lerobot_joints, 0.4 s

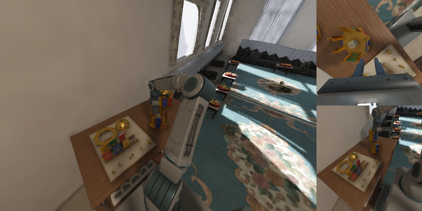R joints -101 -42 -120 98 -40 64 122, 467 -296 250, 0 0 -100, -78 62 0, 30. Torso joints 531. Base. Camera -13 121 795, 58 -54 -61, -68 -74 1
{"j1.pos": -101.1, "j2.pos": -42.3, "j3.pos": -119.7, "j4.pos": 98.0, "j5.pos": -39.5, "j6.pos": 64.4, "j7.pos": 121.7, "grip.pos": 27, "t1.pos": 531.4, "forward.pos": 0.0, "left.pos": 0.0, "turn_left.pos": 0.0}

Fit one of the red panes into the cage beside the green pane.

{"j1.pos": -104.6, "j2.pos": -37.3, "j3.pos": -112.5, "j4.pos": 100.8, "j5.pos": -36.4, "j6.pos": 67.7, "j7.pos": 119.3, "grip.pos": 27, "t1.pos": 531.4, "forward.pos": 0.0, "left.pos": 0.0, "turn_left.pos": 0.0}
